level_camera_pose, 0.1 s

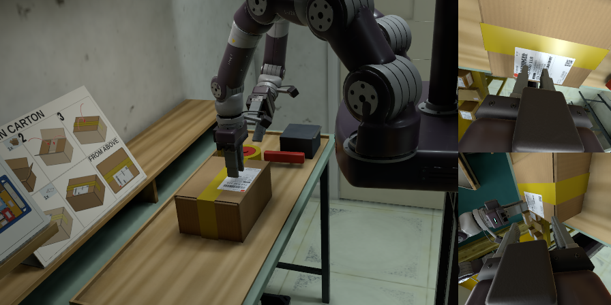R 24 537 1324, -32 49 -81, 18 87 46, 67. L -35 580 1166, 0 100 -1, 38 0 93, 27. Base. Camera 740, -4 41 91, 100 9 0
R506634581468549419518587546067 L491645542500600499538500593027 B500500500

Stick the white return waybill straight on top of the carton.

L493644547501600500538500593032
